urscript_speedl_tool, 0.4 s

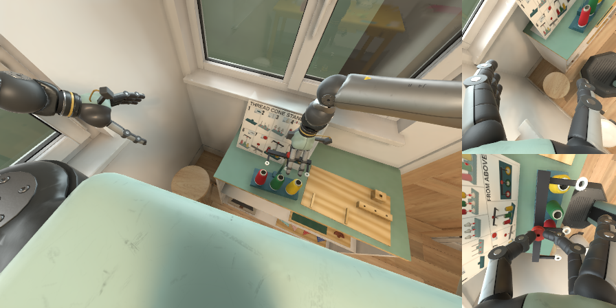R 262 563 337, 0 100 0, -15 0 -99, 10, tips 0 -14 142, 23 94 136, 0 14 145, -23 94 136. L -301 375 354, 52 75 41, 20 36 -91, 126, tips 0 76 145, 23 -74 147, 0 -74 147, -23 -74 147. Base. Camera 839, 0 86 51, 100 0 0

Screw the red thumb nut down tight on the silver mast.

speedl(in_tool([0.000, -0.002, 0.001, 0.00, -0.01, 1.63]), a=5) # right
rq_move(255) # right
set_thumb([0.000, 0.002, 0.000]) # right
set_index([0.000, -0.022, 0.013]) # right
set_middle([0.000, -0.003, -0.002]) # right
set_ring([0.000, -0.021, 0.012]) # right
speedl(in_tool([-0.001, -0.001, 0.001, 0.00, 0.00, 0.00]), a=5) # left
rq_move(0) # left
set_thumb([0.000, 0.000, 0.000]) # left
set_index([0.000, 0.000, 0.000]) # left
set_middle([0.000, 0.000, 0.000]) # left
set_ring([0.000, 0.000, 0.000]) # left
set_base([0.000, 0.000, 0.000])
